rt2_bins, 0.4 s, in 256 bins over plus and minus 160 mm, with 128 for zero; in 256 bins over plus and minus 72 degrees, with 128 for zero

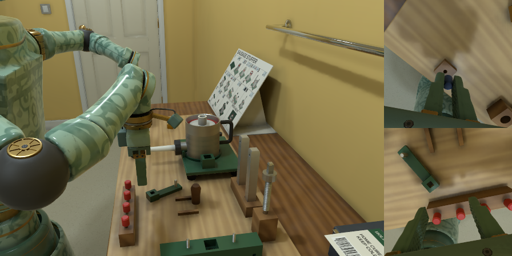R 439 -201 112, 0 0 -100, 1 -100 0, 59. L 408 299 75, 0 0 -100, 50 -87 0, 13. Base. Camera 465 -820 485, 14 91 -39, 99 -15 -1

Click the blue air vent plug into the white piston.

0 128 128 128 128 128 128 118 128 128 128 128 128 128 254 154 129 128
